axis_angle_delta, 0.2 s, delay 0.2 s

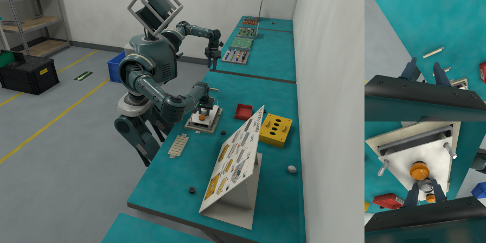R 334 -30 60, 1 43 -90, -100 1 -1, 34. L 273 378 149, 0 -1 -100, 78 -62 1, 44. Base. Camera 588 -1199 826, -25 78 -57, 95 32 2

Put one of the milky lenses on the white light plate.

right position: 0.0 0.0 0.2; gripper: 4.4
left position: 4.3 -0.8 -1.0; rotation: -0.31 0.21 0.93 11.5; gripper: 6.0
base: 0.0 0.0 0.0
